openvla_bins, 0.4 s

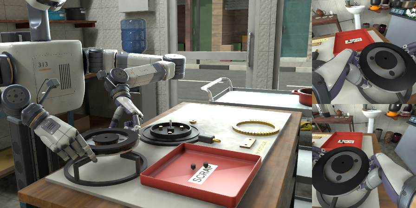R -200 133 866, 43 70 58, 70 15 -70, 58, tips 9 -1 124, 11 102 124, 7 44 73, -10 40 65, -21 39 59. L -107 103 982, -26 92 -28, -86 -10 49, 60, tips 10 2 124, 11 -102 123, 6 -44 73, -10 -40 65, -22 -39 59. Base. Camera 406, -3 -97 -23

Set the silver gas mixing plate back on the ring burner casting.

158 113 169 129 132 129 115 128 128 128 128 128 128 128 128 128 128 128 128 128 128 128 160 113 168 129 131 128 119 128 128 128 128 128 128 128 128 128 128 128 128 128 128 128 128 128 128
